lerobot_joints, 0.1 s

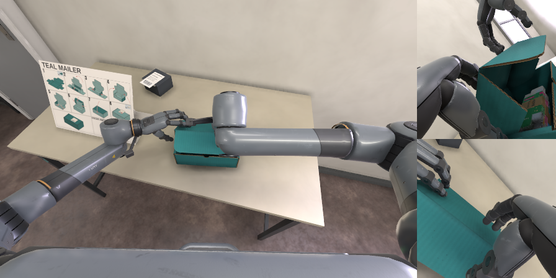R joints 55 48 -73 127 31 -89 90, 486 -26 1009, -6 -1 -100, 100 -1 -6, 75, tips 17 1 124, 28 92 125, 6 93 124, -17 93 121. L joints 16 50 -41 82 -30 45 69, 540 124 939, 24 -62 -74, -27 69 -67, 86, tips 17 5 123, 28 -97 125, 6 -98 125, -17 -98 121. Torso joints 747. Base. Head 1 55. Camera 122 1 1491, 57 1 -82, 2 -100 0
{"right_j1.pos": 55.5, "right_j2.pos": 47.6, "right_j3.pos": -73.4, "right_j4.pos": 127.2, "right_j5.pos": 31.4, "right_j6.pos": -88.9, "right_j7.pos": 90.1, "right_grip.pos": 78, "right_thumb_x.pos": 17.0, "right_thumb_y.pos": 1.2, "right_thumb_z.pos": 123.7, "right_index_x.pos": 27.7, "right_index_y.pos": 91.9, "right_index_z.pos": 124.8, "right_middle_x.pos": 5.6, "right_middle_y.pos": 92.5, "right_middle_z.pos": 124.4, "right_ring_x.pos": -16.7, "right_ring_y.pos": 92.6, "right_ring_z.pos": 120.8, "left_j1.pos": 15.5, "left_j2.pos": 50.0, "left_j3.pos": -41.0, "left_j4.pos": 81.5, "left_j5.pos": -30.2, "left_j6.pos": 44.8, "left_j7.pos": 68.7, "left_grip.pos": 90, "left_thumb_x.pos": 16.5, "left_thumb_y.pos": 5.0, "left_thumb_z.pos": 123.4, "left_index_x.pos": 28.2, "left_index_y.pos": -97.2, "left_index_z.pos": 125.3, "left_middle_x.pos": 5.6, "left_middle_y.pos": -98.2, "left_middle_z.pos": 124.9, "left_ring_x.pos": -17.2, "left_ring_y.pos": -98.0, "left_ring_z.pos": 121.0, "t1.pos": 747.3, "forward.pos": 0.0, "left.pos": 0.0, "turn_left.pos": 0.0, "pan.pos": 1.1, "tilt.pos": 55.2}

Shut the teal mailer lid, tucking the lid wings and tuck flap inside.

{"right_j1.pos": 55.0, "right_j2.pos": 47.2, "right_j3.pos": -73.9, "right_j4.pos": 126.6, "right_j5.pos": 30.6, "right_j6.pos": -88.5, "right_j7.pos": 90.4, "right_grip.pos": 78, "right_thumb_x.pos": 17.1, "right_thumb_y.pos": 0.9, "right_thumb_z.pos": 123.7, "right_index_x.pos": 27.4, "right_index_y.pos": 92.3, "right_index_z.pos": 125.0, "right_middle_x.pos": 5.6, "right_middle_y.pos": 93.1, "right_middle_z.pos": 124.5, "right_ring_x.pos": -16.6, "right_ring_y.pos": 92.8, "right_ring_z.pos": 120.8, "left_j1.pos": 15.6, "left_j2.pos": 50.0, "left_j3.pos": -41.1, "left_j4.pos": 81.5, "left_j5.pos": -30.4, "left_j6.pos": 44.7, "left_j7.pos": 68.7, "left_grip.pos": 88, "left_thumb_x.pos": 17.0, "left_thumb_y.pos": 4.0, "left_thumb_z.pos": 123.5, "left_index_x.pos": 28.2, "left_index_y.pos": -94.4, "left_index_z.pos": 125.3, "left_middle_x.pos": 5.6, "left_middle_y.pos": -98.4, "left_middle_z.pos": 124.9, "left_ring_x.pos": -17.4, "left_ring_y.pos": -97.7, "left_ring_z.pos": 120.9, "t1.pos": 747.2, "forward.pos": 0.1, "left.pos": 0.0, "turn_left.pos": 0.0, "pan.pos": 1.1, "tilt.pos": 55.2}
